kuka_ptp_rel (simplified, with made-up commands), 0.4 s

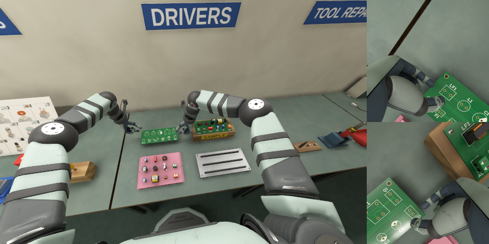R joints 99 16 66 70 62 -23 59, 559 -48 75, 0 76 -65, -1 -65 -76, 11, tips 13 23 104, 13 55 105, 5 37 63, -9 34 56. L joints 98 21 60 49 66 -35 32, 605 186 80, 0 -77 -64, -1 -64 77, 10, tips 13 -23 105, 13 -55 105, 5 -37 63, -9 -34 56. Torso joints 721. Base. Camera 134 -11 651, 65 -10 -76, -14 -99 0

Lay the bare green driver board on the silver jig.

R: PTP_REL {A1 -3.66, A2 -0.99, A3 -0.81, A4 -1.80, A5 -2.35, A6 1.89, A7 -1.04}
R: GRIP(10.8)
L: PTP_REL {A1 -3.71, A2 0.53, A3 0.27, A4 0.08, A5 -3.28, A6 2.14, A7 0.57}
L: GRIP(10.6)
